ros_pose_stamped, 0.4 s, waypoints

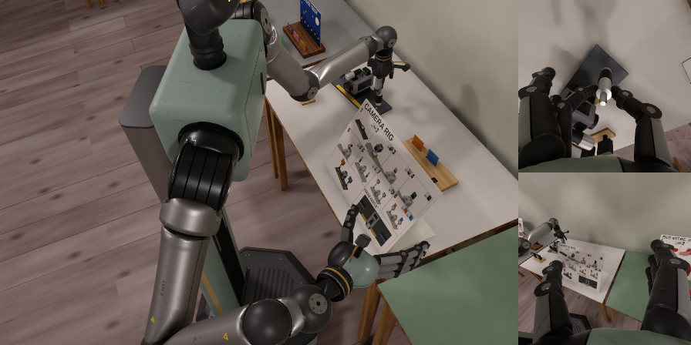R 419 -239 1309, 55 80 -23, 82 -57 -1, 126, tips 0 -75 145, 23 74 147, 0 74 147, -23 74 147. L 451 624 902, 3 3 -100, -27 -96 -4, 15, tips 0 16 144, 23 -77 145, 0 -16 146, -23 -77 145. Base. Camera 329 -685 2082, -18 58 -79, 98 16 -11
right_pose: {position: {x: 0.4185, y: -0.2386, z: 1.3089}, orientation: {x: -0.694, y: -0.362, z: -0.550, w: 0.291}}
right_gripper: {position: 0.1261}
right_thumb: {thumb_x: 0.0000, thumb_y: -0.0753, thumb_z: 0.1451}
right_index: {index_x: 0.0230, index_y: 0.0736, index_z: 0.1467}
right_middle: {middle_x: 0.0000, middle_y: 0.0736, middle_z: 0.1467}
right_ring: {ring_x: -0.0230, ring_y: 0.0736, ring_z: 0.1467}
left_pose: {position: {x: 0.4507, y: 0.6242, z: 0.9024}, orientation: {x: -0.991, y: 0.134, z: -0.010, w: 0.018}}
left_gripper: {position: 0.0146}
left_thumb: {thumb_x: 0.0000, thumb_y: 0.0164, thumb_z: 0.1438}
left_index: {index_x: 0.0230, index_y: -0.0773, index_z: 0.1451}
left_middle: {middle_x: 0.0000, middle_y: -0.0160, middle_z: 0.1460}
left_ring: {ring_x: -0.0230, ring_y: -0.0774, ring_z: 0.1451}
base: {forward: 0.0000, left: 0.0000, turn_left: 0.000}

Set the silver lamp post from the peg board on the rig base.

right_pose: {position: {x: 0.4183, y: -0.2387, z: 1.3090}, orientation: {x: -0.694, y: -0.362, z: -0.550, w: 0.291}}
left_pose: {position: {x: 0.4503, y: 0.6244, z: 0.8868}, orientation: {x: -0.991, y: 0.134, z: -0.009, w: 0.022}}
left_gripper: {position: 0.0003}
left_thumb: {thumb_x: 0.0000, thumb_y: -0.0131, thumb_z: 0.1272}
left_index: {index_x: 0.0230, index_y: -0.0772, index_z: 0.1447}
left_middle: {middle_x: 0.0000, middle_y: 0.0280, middle_z: 0.1161}
left_ring: {ring_x: -0.0230, ring_y: -0.0783, ring_z: 0.1450}
base: {forward: 0.0001, left: -0.0001, turn_left: 0.000}
